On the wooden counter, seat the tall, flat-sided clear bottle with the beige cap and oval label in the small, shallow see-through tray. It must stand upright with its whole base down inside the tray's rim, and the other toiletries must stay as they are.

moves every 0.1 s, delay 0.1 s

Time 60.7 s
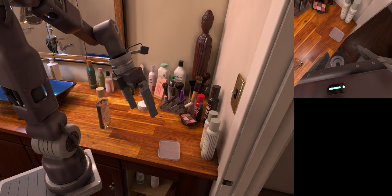C529 R497576365535594496559475423110e442489318

hold
R494497506501498500500
R485491516503495501500
R474487528505491502500
R466485536507488503500e496501495
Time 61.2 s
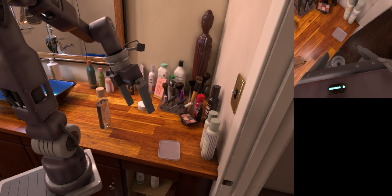C529 R493574369534594500562478425110e441490317

R462487540508487503500
R460490541508487503500
R459494542508487502500e497499505
R458497543509487502500
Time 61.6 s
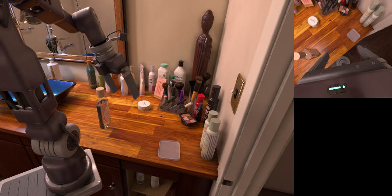C529 R477569385530594516575487436110e440490316

R458501543509487502500
R458505543509486501500
R459511542509487501500
R460515541509487501500
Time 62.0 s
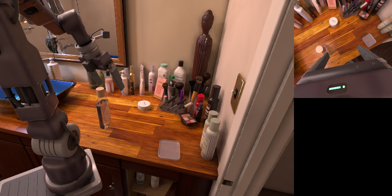C529 R461570402525591532586494449110e440489321

R463521539509487500500
R466528538510487499500
R474530530509489500500
R482529520507490501500
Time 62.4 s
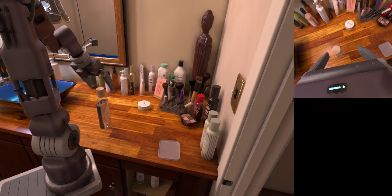C529 R447579418521586546593497464110e440489332

R489521509505493501500
hold
R498503499
hold
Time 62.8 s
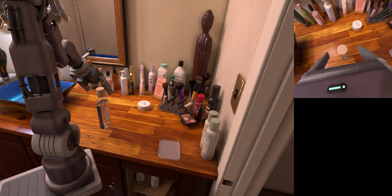C529 R443586422517584552596499471110e441489339

hold
R502510503
R502521505500500500473
R502530506499500500500
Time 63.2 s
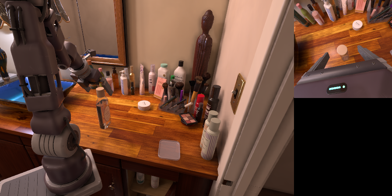C529 R444589423516584552596500471110e441490340

R502534506
R502534507500500501500
R501532507
R500523506
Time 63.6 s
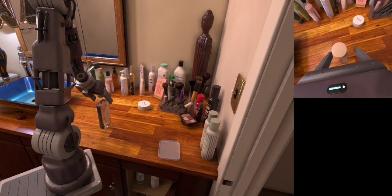C529 R445602425517584552595500470083e447493355

R500514503500500500460
R500507502500500500460
R500503501500500500472
hold
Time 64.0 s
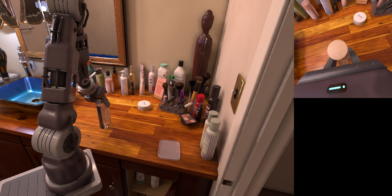C529 R445608427516584552595500470043e451497364

R501500500
hold
hold
R500500500500500500493
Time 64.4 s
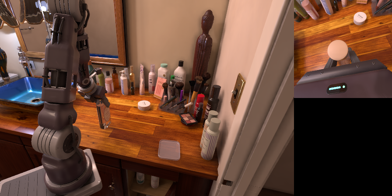C529 R445608427516584552595500470040e452497364

R500500500500500500504
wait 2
R502490501
R506479503500501500500
R519470505500503499500
R533467504501505499500
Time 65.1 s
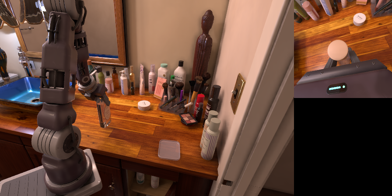C529 R446604427516584551595500470040e450495360

R544472499501506500500
R550480493501506499500
R552488488501506499500
R552491484501506499500
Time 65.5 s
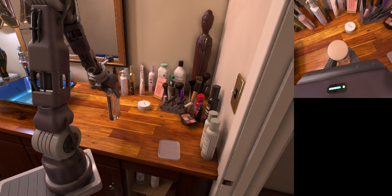C529 R462594426519584550593501463040e448492349

R552494480500507499500
R552496478500507499500
R550498476500506500500
R550499473500506500500
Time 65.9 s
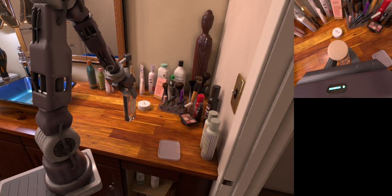C529 R483591419524584549589500455040e455491343

R549500471500507500500
R548501469500507500500
R546502468500507500500
R545503466500506499500
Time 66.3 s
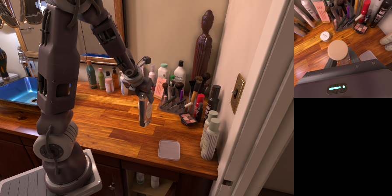C529 R502591408528584547585501448040e465492335

R543505464500506499500
R539508462500507500500
R532513461500507500500
R525517462499506500500
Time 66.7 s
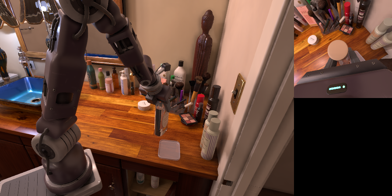C529 R520594394532584544581500441040e474495324

R514520472499504500500e522514475
R504520483e522515481
R499513491e514509490
Re504503499
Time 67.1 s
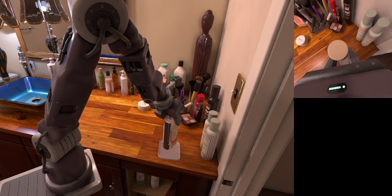C529 R527601382535584542577500436040e483501314

hold
hold
R500504500
R500508500
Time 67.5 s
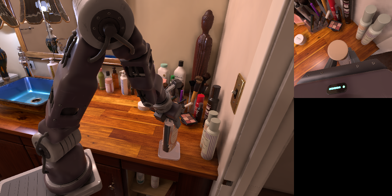C529 R527603381535584542577500436040e484502313

R499509500
R499507500
R499505500
hold
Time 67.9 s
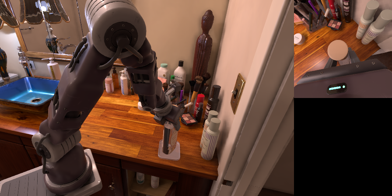C529 R527606382535584542577500436040e489505312

R500501500
hold
hold
R500499500
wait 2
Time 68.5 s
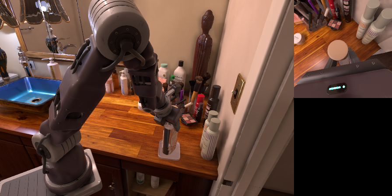C529 R527607382535584542577500436040e489505312

hold
R500500500500500500522
hold
hold
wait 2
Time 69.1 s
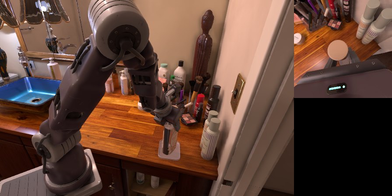C529 R527607382535584542577500436050e489505312

hold
R500499500500500500540
R501491502500500500540
R502479503500500500527
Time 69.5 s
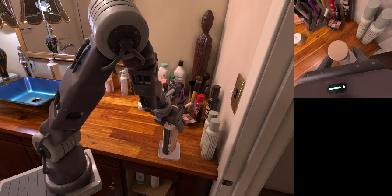C529 R527607382535584542577500436083e489505312

R505464505
R507453507
R508446510
R507443511
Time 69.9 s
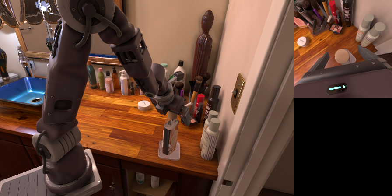C529 R528594383535584542577500436110e474496320

R506447509
R506455506
R504473504
R502489502
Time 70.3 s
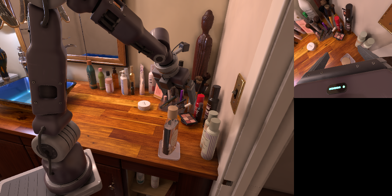C529 R531572387535584542577500436110e458490329

hold
hold
hold
hold
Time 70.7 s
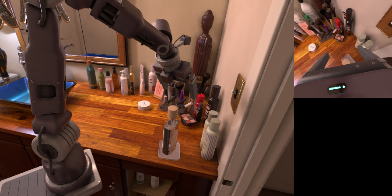C529 R531570387535584542577500436110e458490330

hold
hold
hold
hold
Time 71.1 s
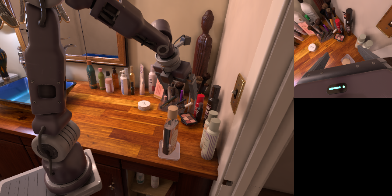C529 R531570387535584542577500436110e458490330

hold
hold
hold
hold
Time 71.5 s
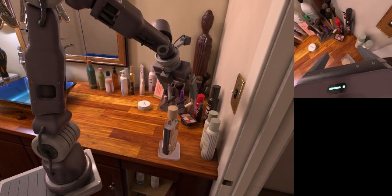C529 R531570387535584542577500436110e458490330

done
